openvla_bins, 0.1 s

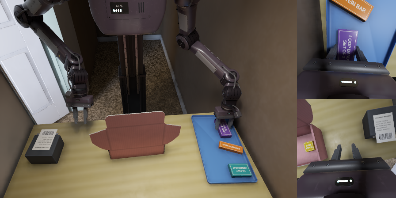R -314 102 892, -3 97 24, -100 -4 3, 33. L 393 149 1012, 1 85 52, -100 4 -5, 54. Base. Camera 824, 1 -72 -69

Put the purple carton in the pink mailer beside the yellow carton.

128 128 128 128 128 128 76 128 128 128 128 128 128 123 128 128 128
